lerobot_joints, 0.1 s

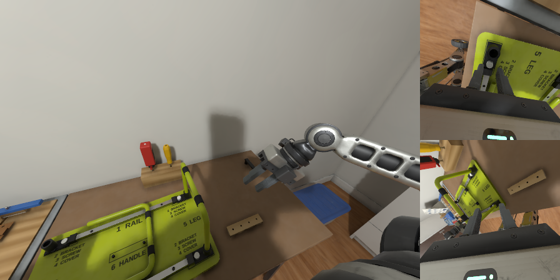R joints -48 71 48 134 101 -67 56, 312 -272 228, 27 54 -80, -41 -68 -61, 40. L joints 48 79 -80 126 -116 70 -39, 291 313 63, 1 0 -100, 100 -1 1, 29. Torso joints 472. Base. Head -25 34. Camera 120 -38 565, 75 -36 -55, -43 -90 0
{"right_j1.pos": -48.4, "right_j2.pos": 70.9, "right_j3.pos": 48.1, "right_j4.pos": 134.4, "right_j5.pos": 101.1, "right_j6.pos": -66.6, "right_j7.pos": 56.3, "right_grip.pos": 36, "left_j1.pos": 47.9, "left_j2.pos": 79.0, "left_j3.pos": -79.9, "left_j4.pos": 126.4, "left_j5.pos": -116.2, "left_j6.pos": 70.0, "left_j7.pos": -39.1, "left_grip.pos": 26, "t1.pos": 472.4, "forward.pos": 0.0, "left.pos": 0.0, "turn_left.pos": 0.0, "pan.pos": -25.5, "tilt.pos": 33.6}

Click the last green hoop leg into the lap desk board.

{"right_j1.pos": -46.9, "right_j2.pos": 75.0, "right_j3.pos": 56.7, "right_j4.pos": 131.6, "right_j5.pos": 98.1, "right_j6.pos": -88.0, "right_j7.pos": 59.5, "right_grip.pos": 36, "left_j1.pos": 47.9, "left_j2.pos": 79.0, "left_j3.pos": -79.8, "left_j4.pos": 126.5, "left_j5.pos": -116.1, "left_j6.pos": 70.1, "left_j7.pos": -39.0, "left_grip.pos": 26, "t1.pos": 473.1, "forward.pos": 0.2, "left.pos": -0.1, "turn_left.pos": 0.0, "pan.pos": -25.5, "tilt.pos": 33.6}
